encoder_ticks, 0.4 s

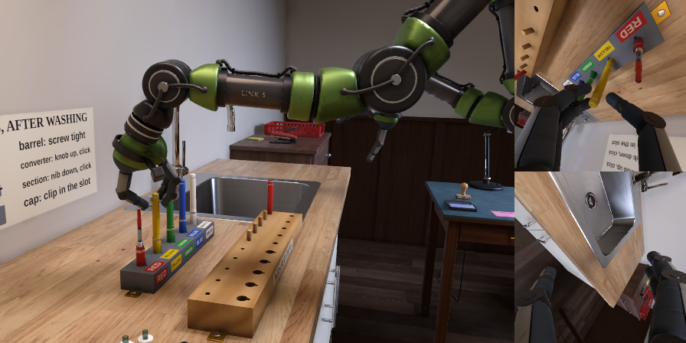R joints 20 -22 137 0 -109 2, 393 -338 202, 67 -27 -70, 64 -26 72, 126, tips 0 -75 146, 12 74 147, -12 74 147. L joints 15 34 61 6 -62 -143, 718 313 143, 9 -47 -88, 72 64 -27, 19, tips 0 17 145, 12 -21 147, -12 -17 146. Torso joints 830. Base. Camera 307 1034 365, 27 -94 -20, -96 -28 2
2279,1796,3604,2049,813,2069,126,0,-75,146,12,74,147,-12,74,147,2220,2432,2738,2118,1341,417,19,0,17,145,12,-21,147,-12,-17,146,830,0,0,2048

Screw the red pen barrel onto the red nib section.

2278,1796,3603,2049,813,2070,126,0,-75,146,12,74,147,-12,74,147,2147,2389,2821,1808,1172,979,22,0,19,145,12,-20,146,-12,-19,147,830,0,0,2048
